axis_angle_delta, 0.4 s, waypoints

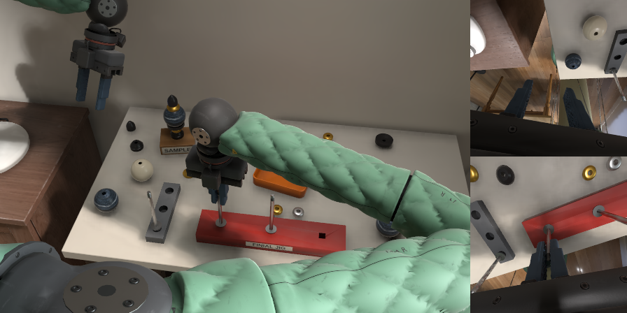R 541 -197 120, 0 0 -100, -1 -100 0, 7. L 655 133 220, -48 14 -87, -28 -96 0, 49. Base. Camera -78 -430 913, 67 21 -71, 28 -96 -2

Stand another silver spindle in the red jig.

right position: 0.0 0.0 -0.2; gripper: 2.8
left position: 0.0 0.0 0.0
base: 0.0 0.0 0.0
